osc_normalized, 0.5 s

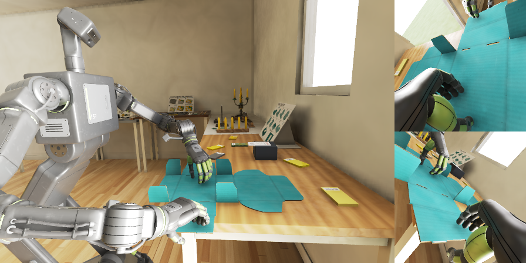R 479 -282 10, 24 39 -89, 49 74 46, 47, tips 15 16 124, 21 78 126, 4 78 125, -12 78 122, -27 80 109. L 466 27 20, 0 0 -100, -63 77 0, 47, tips 15 -16 124, 21 -78 126, 4 -78 125, -12 -78 122, -27 -80 109. Base. Camera 571 -756 360, -12 98 -18, 99 11 -4

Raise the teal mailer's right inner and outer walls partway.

[0.001, 0.001, -0.003, 0.011, -0.003, 0.001, 0.03, 0.000, 0.000, 0.000, 0.000, 0.000, 0.000, 0.000, 0.000, 0.000, 0.000, 0.000, 0.000, 0.000, 0.000, 0.000, -0.007, -0.002, -0.035, 0.000, 0.000, 0.000, 0.03, -0.002, -0.006, -0.001, 0.000, 0.000, 0.000, 0.000, 0.000, 0.000, 0.000, 0.000, 0.000, 0.000, 0.000, 0.000, 0.000, 0.000, 0.000]
